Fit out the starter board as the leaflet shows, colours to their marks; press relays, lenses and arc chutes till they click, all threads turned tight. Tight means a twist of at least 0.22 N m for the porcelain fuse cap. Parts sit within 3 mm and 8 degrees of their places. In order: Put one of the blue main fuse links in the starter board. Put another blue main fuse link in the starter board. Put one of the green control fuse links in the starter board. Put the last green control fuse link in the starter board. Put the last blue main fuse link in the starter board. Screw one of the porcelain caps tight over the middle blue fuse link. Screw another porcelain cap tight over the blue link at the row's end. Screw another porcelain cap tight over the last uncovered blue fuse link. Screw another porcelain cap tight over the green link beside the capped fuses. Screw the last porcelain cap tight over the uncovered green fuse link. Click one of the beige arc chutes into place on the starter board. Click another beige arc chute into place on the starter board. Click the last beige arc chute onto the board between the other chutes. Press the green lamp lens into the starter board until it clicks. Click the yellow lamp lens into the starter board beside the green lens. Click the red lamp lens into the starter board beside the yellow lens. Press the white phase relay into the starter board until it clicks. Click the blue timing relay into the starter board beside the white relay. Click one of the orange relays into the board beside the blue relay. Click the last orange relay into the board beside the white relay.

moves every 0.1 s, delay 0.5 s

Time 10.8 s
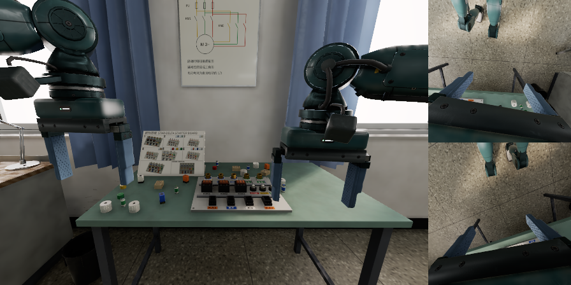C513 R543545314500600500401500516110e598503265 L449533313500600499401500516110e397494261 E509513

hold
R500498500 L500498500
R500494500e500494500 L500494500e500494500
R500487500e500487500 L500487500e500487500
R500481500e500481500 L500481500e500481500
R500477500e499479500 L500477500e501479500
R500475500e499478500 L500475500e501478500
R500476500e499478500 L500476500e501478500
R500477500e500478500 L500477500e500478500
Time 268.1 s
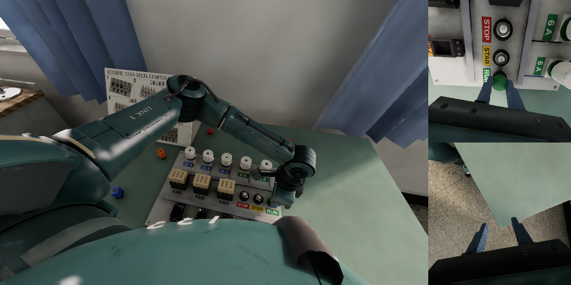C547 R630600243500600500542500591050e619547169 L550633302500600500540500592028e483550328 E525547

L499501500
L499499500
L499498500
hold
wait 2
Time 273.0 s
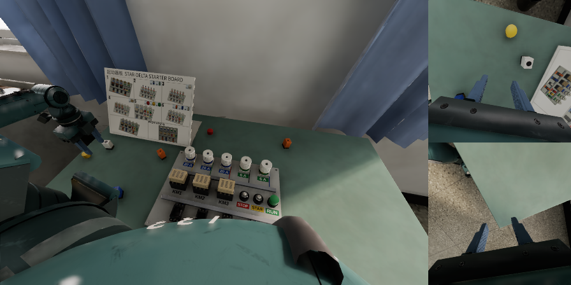C547 R630600243500600500542500591050e619546168 L383617350501600499525500597051e374546276 E525547

L495523503e506495515
L499517502
L500508501
L500503500
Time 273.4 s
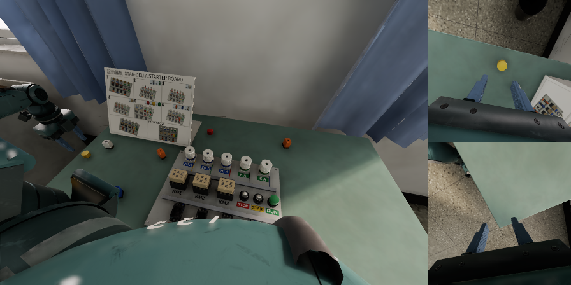C547 R630600243500600500542500591050e619547168 L362621356501600499523500597051e376545284 E525547

hold
hold
hold
L500506500500499500490
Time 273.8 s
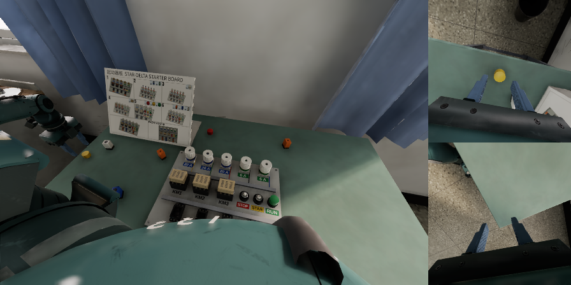C547 R630600243500600500542500591050e619546168 L360629357500600500524500597051e379544291 E525547

L500513500
L500517500500500500500
L500518500
L501515500
L500511500
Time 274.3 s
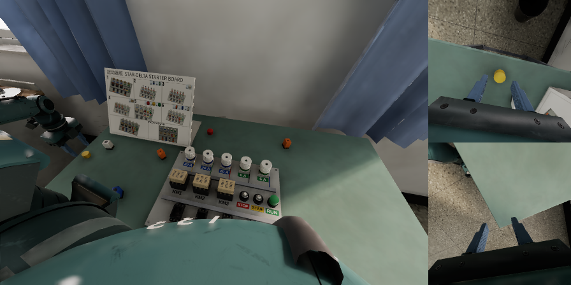C547 R630600243500600500542500591050e619546168 L360630357500600500523500597051e379544291 E525547

L500505500
hold
hold
L500500500500500500460
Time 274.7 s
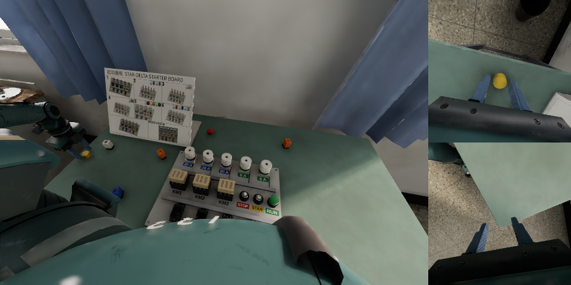C547 R630600243500600500542500591050e619546168 L360637357500600500523500597041e381543295 E525547

hold
hold
hold
hold
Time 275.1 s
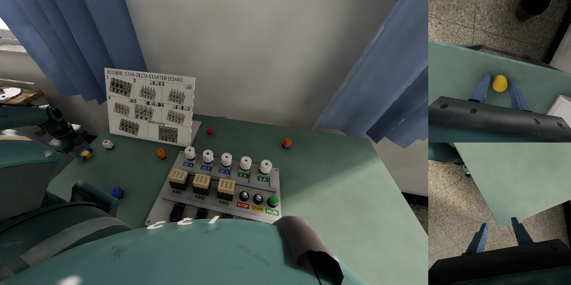C547 R630600243500600500542500591050e619546168 L360639357500600500523500597041e382544297 E525547

hold
hold
hold
hold
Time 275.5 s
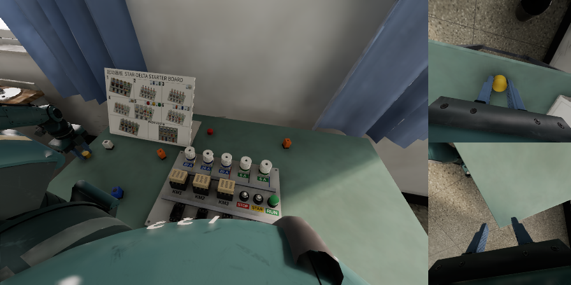C547 R630600243500600500542500591050e619546168 L360639357500600500523500597028e382544297 E525547

L500501500
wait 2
L500491500
L501478500
L501463500
L503455499
L511456496
L522465493
L539479488
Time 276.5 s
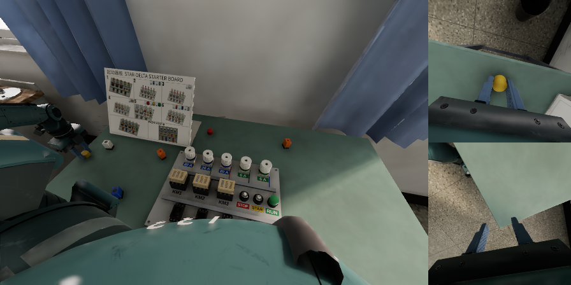C547 R630600243500600500542500591050e619546168 L360636357500600500523500597028e382543296 E525547

L553491484
L561498482
L564500482
L565501481
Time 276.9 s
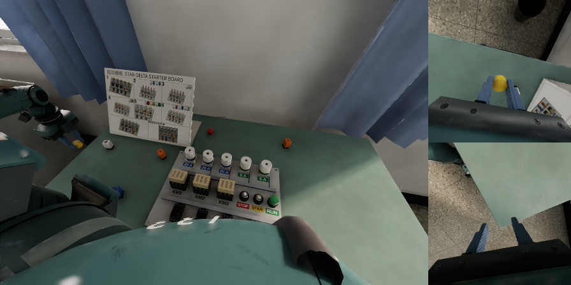C547 R630600243500600500542500591050e619546168 L363619356500600500523500597028e377544285 E525547

L565501481
L566500481e502502507
L565500481
L564500481
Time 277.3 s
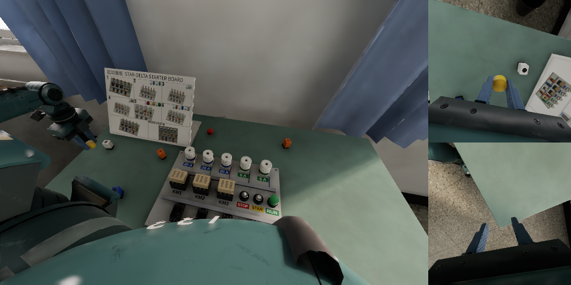C547 R630600243500600500542500591050e619546168 L385615350499600501523500597028e374544277 E525547

L564501481
L565501481499501499500
L564500481
L564500481
